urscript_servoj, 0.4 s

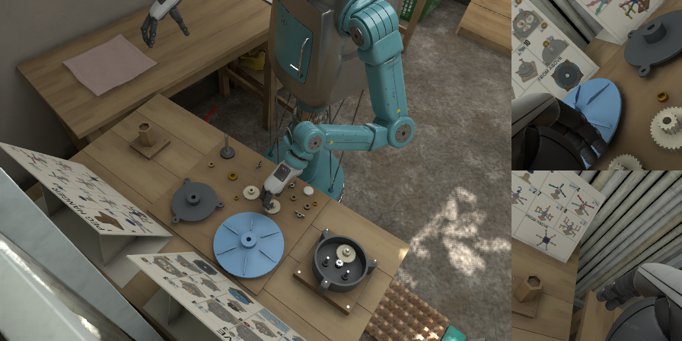R joints 123 44 -110 124 68 -72 84, 476 -158 311, 0 0 -100, 100 0 0, 96, tips 15 -12 123, 21 106 124, 4 106 125. L joints -10 28 5 126 10 -75 31, 391 358 60, 3 1 -100, -95 -32 -3, 29, tips 15 -25 124, 21 -69 125, 4 -69 125. Torso joints 333. Camera 709 821 973, -28 -51 -81, -88 48 1
servoj([2.1512, 0.7708, -1.9222, 2.1608, 1.1910, -1.2597, 1.4722]) # right
rq_move(0) # right
set_thumb([0.015, -0.012, 0.123]) # right
set_index([0.021, 0.106, 0.124]) # right
set_middle([0.004, 0.106, 0.125]) # right
servoj([-0.1724, 0.4867, 0.0891, 2.1990, 0.1754, -1.3013, 0.5467]) # left
rq_move(179) # left
set_thumb([0.015, -0.025, 0.124]) # left
set_index([0.021, -0.069, 0.125]) # left
set_middle([0.004, -0.069, 0.125]) # left
set_torso([0.333])

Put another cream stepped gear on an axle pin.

servoj([-0.1751, 0.4804, 0.0828, 2.1757, 0.1678, -1.2743, 0.5444]) # left
rq_move(187) # left
set_thumb([0.015, -0.028, 0.124]) # left
set_index([0.021, -0.068, 0.126]) # left
set_middle([0.004, -0.066, 0.125]) # left
